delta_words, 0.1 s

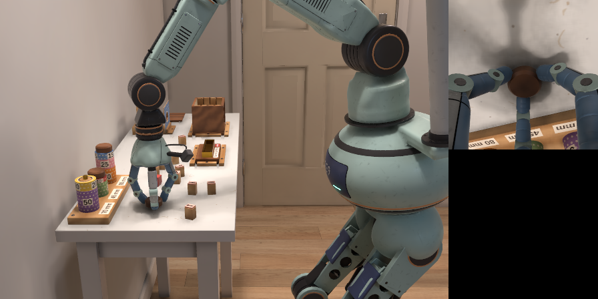R -171 481 1080, 0 100 0, -78 0 -62, 34, tips 0 -23 146, 22 13 146, -22 13 146. Camera 501, -1 32 95, 100 2 0

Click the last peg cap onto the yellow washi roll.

R left 1 up 27 tipaway 0 close 15t500510496i486492494m513492494
